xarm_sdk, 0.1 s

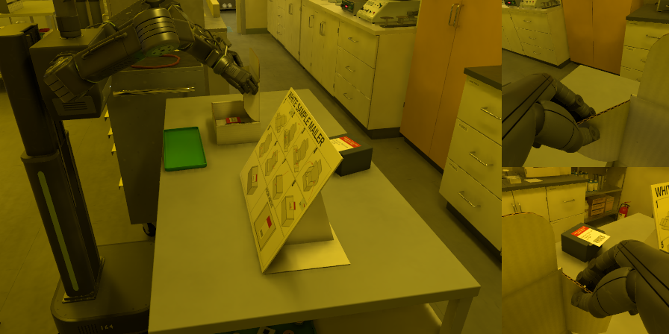R 600 -92 189, 52 30 -80, 53 -85 2, 0, tips 13 34 104, 20 46 105, 5 45 104, -8 34 48, -18 34 44. L 592 159 180, 48 -36 -80, -62 -79 -2, 0, tips 13 -33 104, 21 -43 106, 5 -44 105, -8 -35 48, -18 -35 43. Base. Camera 404 -1365 621, 12 86 -49, 99 -15 -2
right.set_servo_cartesian([600.1, -92.2, 189.4, 178.3, -36.6, 32.8])
right.set_gripper_position(0)
right.move_thumb(12.9, 34.0, 104.2)
right.move_index(20.0, 46.0, 105.4)
right.move_middle(4.6, 44.5, 104.4)
right.move_ring(-8.0, 34.5, 48.0)
right.move_little(-17.9, 33.9, 43.7)
left.set_servo_cartesian([591.6, 158.6, 179.6, -178.6, -36.9, -38.8])
left.set_gripper_position(0)
left.move_thumb(12.8, -32.7, 104.2)
left.move_index(20.8, -42.9, 105.6)
left.move_middle(5.2, -44.3, 105.4)
left.move_ring(-8.0, -35.4, 47.6)
left.move_little(-18.1, -34.7, 43.1)
base.move(0.0, 0.0, 0.0)

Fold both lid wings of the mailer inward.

right.set_servo_cartesian([599.3, -87.0, 189.7, 178.3, -36.5, 30.5])
right.move_thumb(14.0, 44.3, 100.5)
right.move_index(18.4, 40.4, 103.2)
right.move_middle(4.5, 40.3, 102.5)
right.move_ring(-8.1, 34.6, 47.7)
right.move_little(-17.6, 33.9, 43.7)
left.set_servo_cartesian([582.3, 141.0, 178.8, -178.7, -36.9, -31.0])
left.set_gripper_position(1)
left.move_thumb(14.6, -44.6, 99.4)
left.move_index(18.5, -36.1, 103.0)
left.move_middle(4.7, -39.0, 102.9)
left.move_ring(-8.1, -34.6, 48.2)
left.move_little(-17.9, -34.7, 43.2)
base.move(0.0, -0.1, 0.0)
